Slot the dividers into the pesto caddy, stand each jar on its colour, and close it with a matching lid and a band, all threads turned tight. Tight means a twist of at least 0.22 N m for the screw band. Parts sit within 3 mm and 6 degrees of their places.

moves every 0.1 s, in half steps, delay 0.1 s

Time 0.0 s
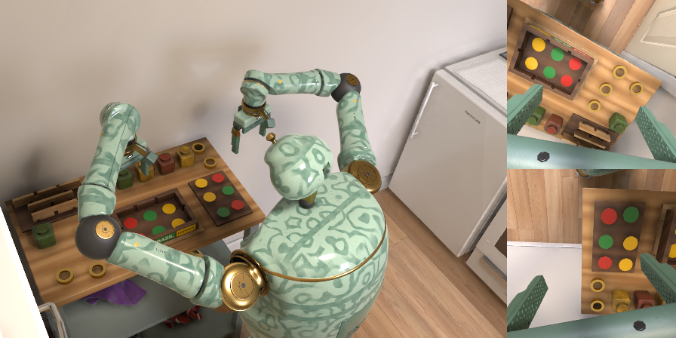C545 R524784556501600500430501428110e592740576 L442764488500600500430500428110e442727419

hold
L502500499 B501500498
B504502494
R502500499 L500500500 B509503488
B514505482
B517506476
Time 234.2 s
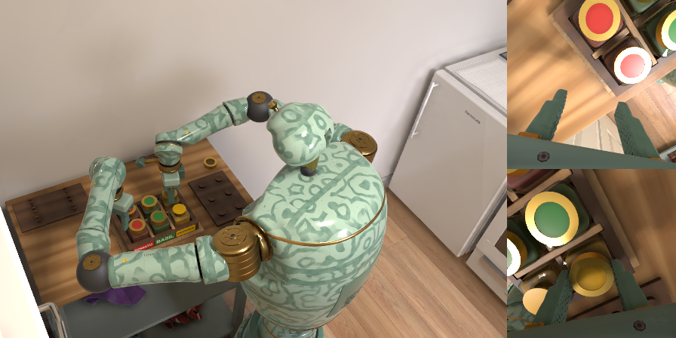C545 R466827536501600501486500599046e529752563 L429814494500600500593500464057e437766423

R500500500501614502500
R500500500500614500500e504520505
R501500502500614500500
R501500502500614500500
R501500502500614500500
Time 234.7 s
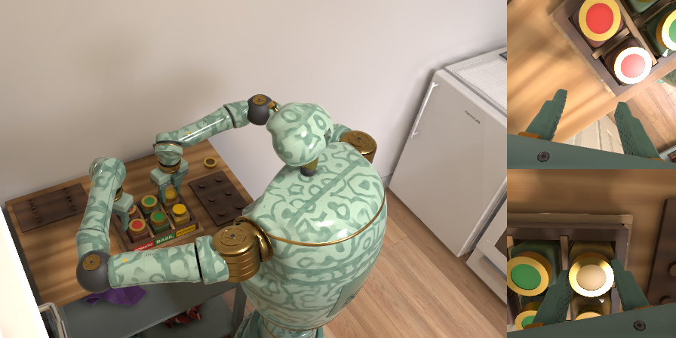C545 R466827536501600501578499563046e530756564 L429815494500600500593500464057e437766423

R501500502500614500500
R501500502500614500500
R501500502500614500500
R501500502500614500500
R501500502500614500500
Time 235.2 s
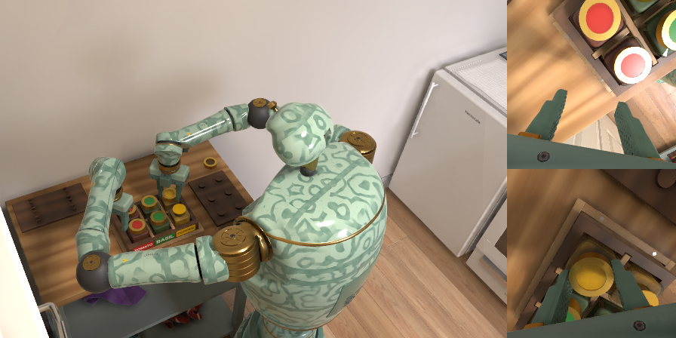C545 R466827536501600500594499467046e531760565 L429814494500600500593500464057e437766423

R500500500500616500500
R500500500500608500500
R500500500500570500500
R500500500500530500500
hold
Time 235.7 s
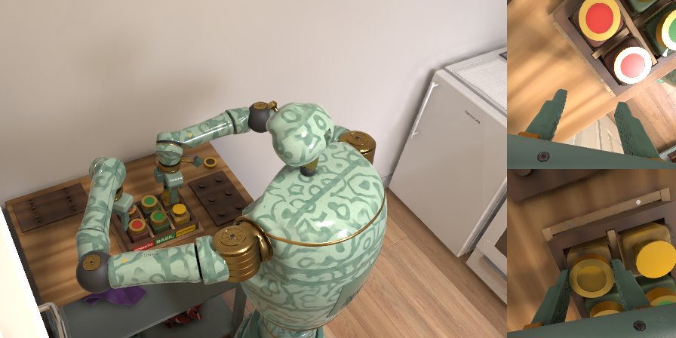C545 R466827536501600500542500409047e531764565 L429814494500600500593500464057e437766423

hold
R500500500500492500500
R500500500500484500500
R500500500500486500500
R499500498500494500510
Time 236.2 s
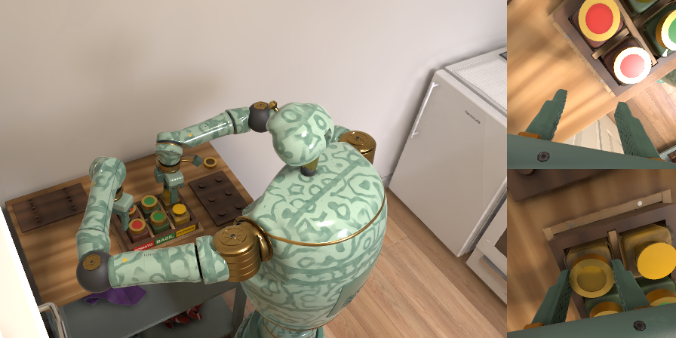C545 R466827536501600500547500412047e531764565 L429814495500600500593500464057e437766423

R499500498
hold
hold
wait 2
R502488499
R502476499
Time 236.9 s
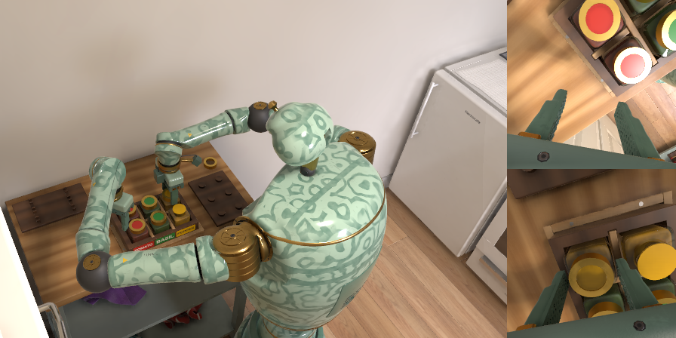C545 R466827536501600500548500412057e531763565 L429814494500600500593500464057e437766423

R500464500
R501460502500496500500
R507462512500480500500
R515470524500460500503
R523480540500440500500
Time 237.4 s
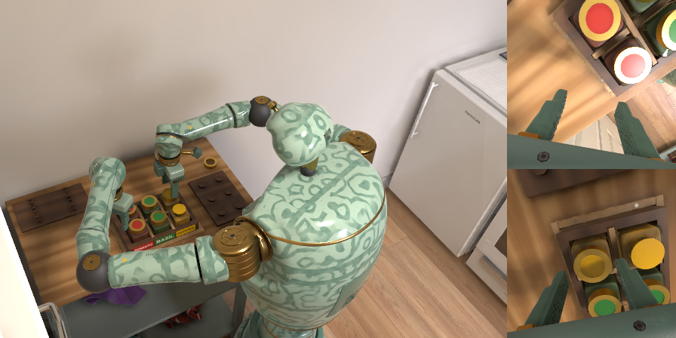C545 R466819537501600500553500415057e532758566 L429815494500600500593500464057e437766423

R530486550500424500500
R534494559500414500500
R535500561500406500500
R535504561500400500500
R535506561500396500503
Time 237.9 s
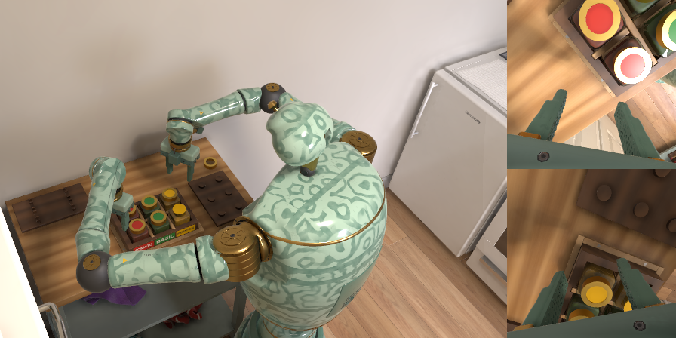C545 R473816550501600500595500468060e540753576 L429815494500600500593500464057e437766423

R535510561501392502500
R533512562501390502500
R534514559502388499500
R534514559502386499500
R534516559501388502500
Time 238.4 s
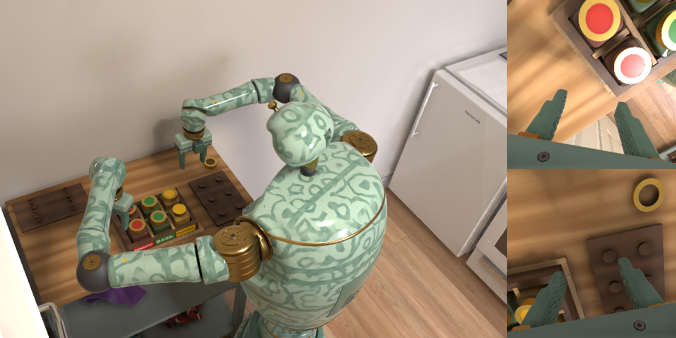C545 R482819566500600500580500560063e550749585 L429814495500600500593500464057e437766423

R531520558501390502500
R531522558503392501500
R531524558502396499500
R530526557502402499500
R528530551500408500500
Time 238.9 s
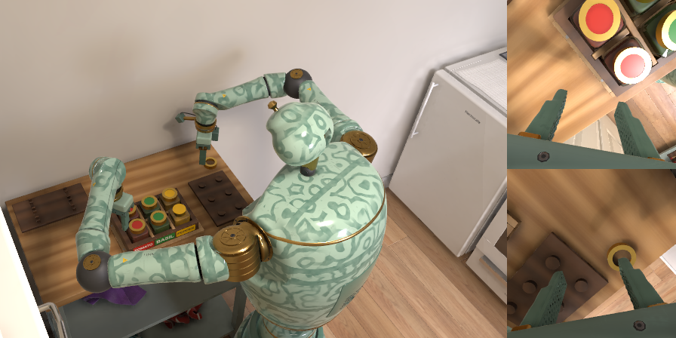C545 R491825581500600500495500600063e559749590 L429815494500600500593500464057e437766423

R523532540501414502500
R517534530501426502500
R511528515502446499500
R505522507502468499500
R501512502500486500500
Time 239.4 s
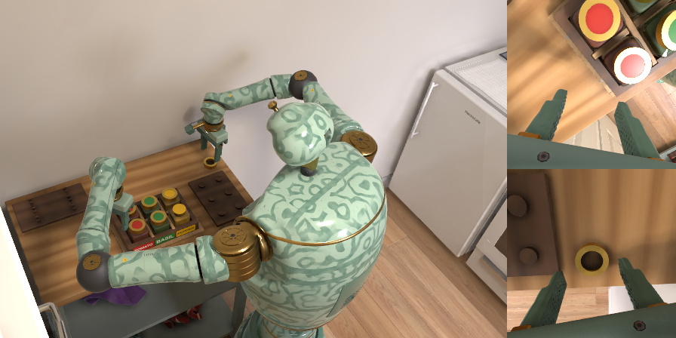C545 R496833591500600500432500573063e564752592 L429814495500600500593500464057e437766423

hold
hold
hold
R501516497
R502534499
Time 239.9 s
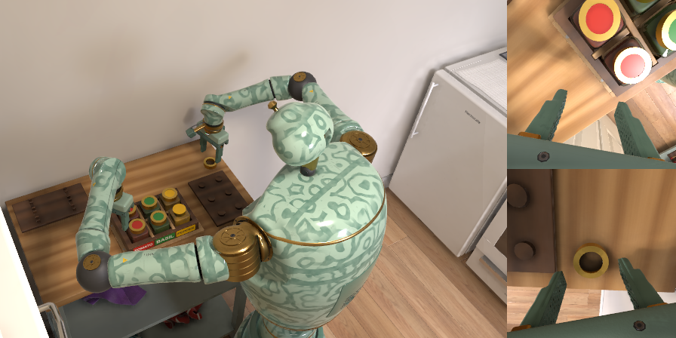C545 R496835591500600500427500569063e563752592 L429814494500600500593500464057e437766423

R503540501
R502534499
R502524499
R502516499
hold
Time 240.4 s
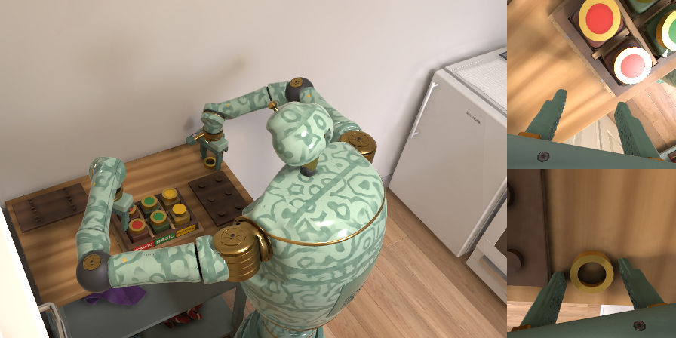C545 R496844591500600500427500569063e562758592 L429814495500600500593500464057e437766423

hold
R500498500
R500498500500500500460
R500500500500500500460
R500500500500500500460
R502500499501500502490
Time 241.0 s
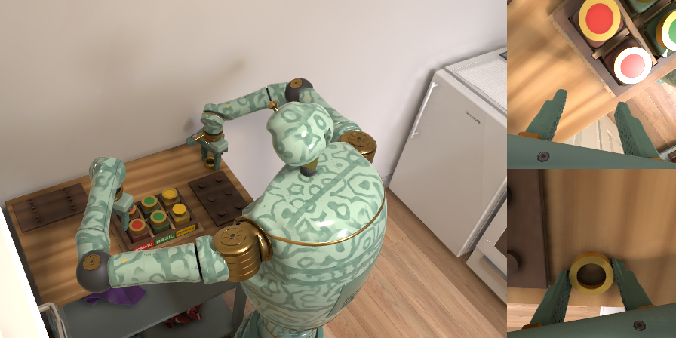C545 R496844591500600500427500569047e562758591 L429814495500600500593500464057e437766423

R502500499500500500490
R502500499500500500490
hold
hold
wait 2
R500476500
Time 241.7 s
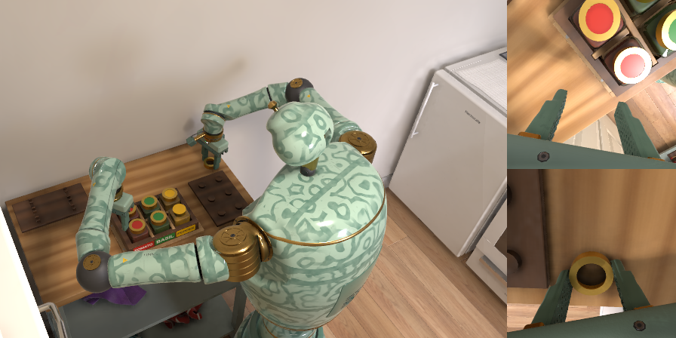C545 R496844591500600500427500569047e562758591 L429814494500600500593500464057e437766423

R499452498
R500432496500498500500
R500426489500494500500
R491426465500472500500
R482434438502446499500
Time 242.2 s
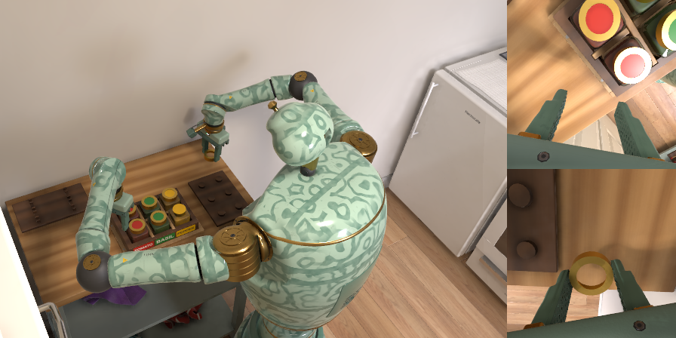C545 R496832590499600500426499567047e564751593 L429814495500600500593500464057e437766423

R475446415502424499500
R472454403499414498500
R470460398499408498500
R470462398500402500500
R469466396501398502500
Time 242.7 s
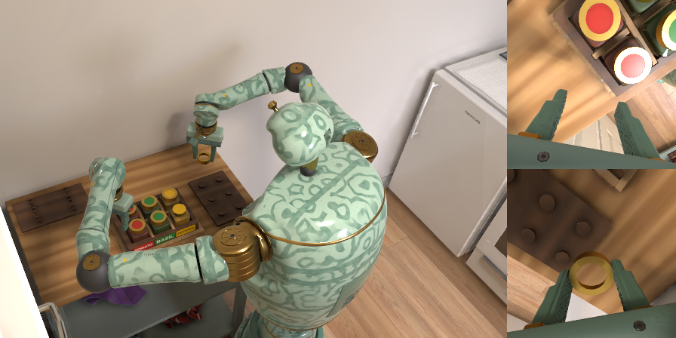C545 R490818570500600500400500508047e556741588 L429815494500600500593500464057e437766423

R471470395500394500500
R470474393500394500500
R470478393500398500500
R468482394500402500500
R469488396500406500500
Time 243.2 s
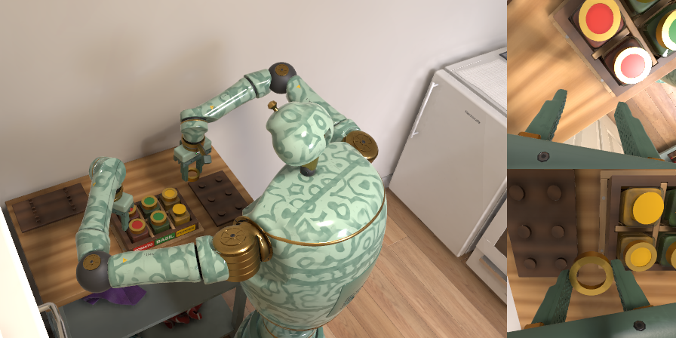C545 R481811542500600500434500425047e542735576 L429815495500600500593500464057e437766423

R473502405501414502500
R478514422501426502500
R487528453498450501500
R496534480498474501500
R501524497
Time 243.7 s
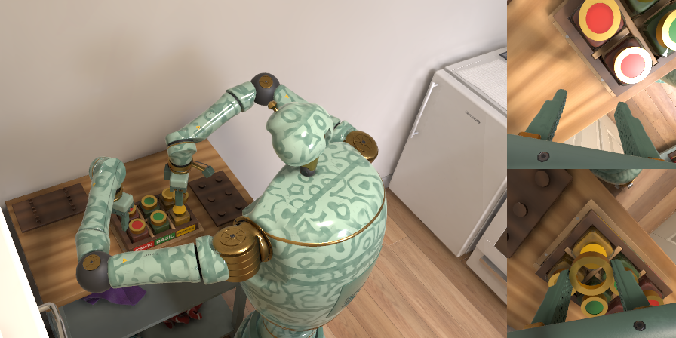C545 R475813521500600500498500400047e530736562 L429814494500600500593500464057e437766423

hold
R501500502500500500500
R500498500
hold
R500500500501500502500
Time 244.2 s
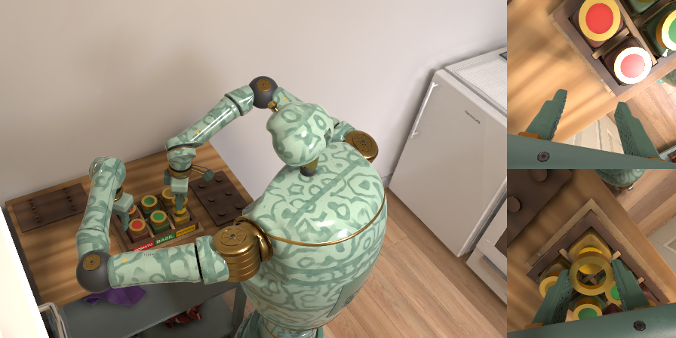C545 R475816521500600500503500400047e530738562 L429814494500600500593500464057e437766423

R501512502500500506500
R500524504502500510500
R500530504501500513500
R501526502501500513500
R502518499
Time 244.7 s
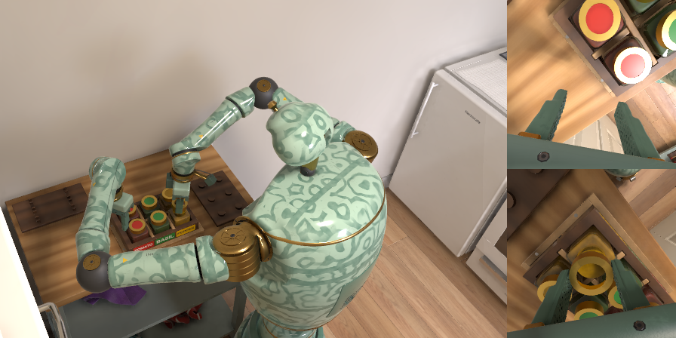C545 R474821521493600501503501400047e531740563 L429815494500600500593500464057e437766423

R502512499
R497506499
R496502500
R498502501500500496500
R500504500501500491500
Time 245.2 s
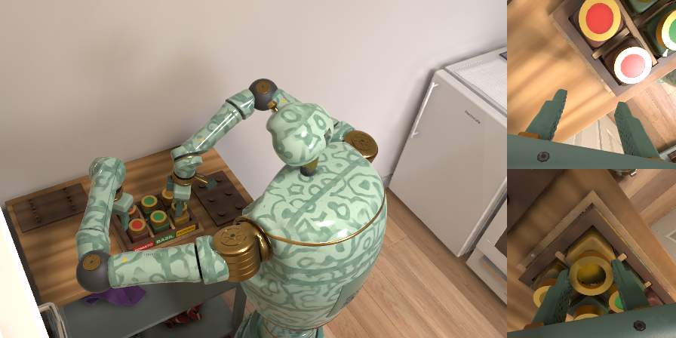C545 R474823521491600501503501400047e531742564 L429814494500600500593500464057e437766423

R500508500499500487500
R500508500501500487500
R502508499501500491500
R502506499
R502504499
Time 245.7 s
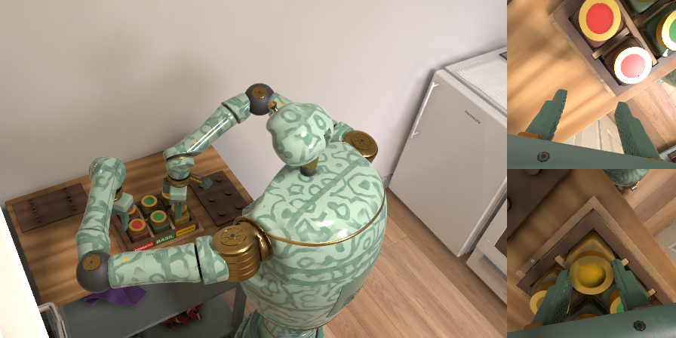C545 R474825521501600501503501400047e528743561 L429815494500600500593500464057e437766423

hold
R500502500
hold
R500502500500508500500
R500502500500544500500
R500502500500584500500
